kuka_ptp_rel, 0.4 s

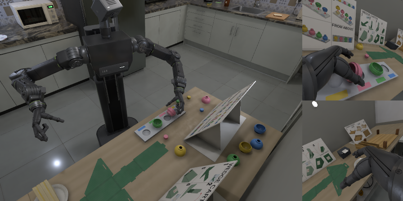R joints -31 73 38 123 56 -42 96, 505 -387 232, 59 60 -53, 71 -70 0, 81, tips 13 -11 103, 20 89 104, 5 90 105, -8 34 56, -18 33 50. L joints -5 62 -12 115 76 -23 50, 483 232 69, 19 -83 -52, -97 -22 0, 78, tips 12 6 105, 20 -84 105, 5 -84 105, -8 -34 55, -18 -33 50. Torso joints 710. Base. Camera 1116 -247 796, -68 35 -65, 46 89 0

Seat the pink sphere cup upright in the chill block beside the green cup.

R: PTP_REL {A1 -0.05, A2 -0.15, A3 0.15, A4 0.10, A5 0.03, A6 -0.09, A7 -0.11}
L: PTP_REL {A1 -0.02, A2 -1.04, A3 -1.30, A4 -1.50, A5 1.42, A6 1.04, A7 -3.08}
L: GRIP(53.4)
L: SET_thumb({thumb_x -0.3, thumb_y -12.0, thumb_z 0.1})
L: SET_index({index_x -0.1, index_y 13.6, index_z 0.1})
L: SET_middle({middle_x 0.0, middle_y 14.1, middle_z 0.0})
